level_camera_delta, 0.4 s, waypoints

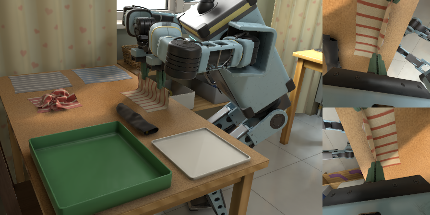R -49 425 1307, 1 100 -1, -85 1 -52, 2. L 19 425 1196, 1 100 -1, 85 0 52, 2. Base. Camera 506, 2 40 92, 100 -5 0

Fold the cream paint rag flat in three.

R482505489504500494498 L484506489504500494499 B500500500
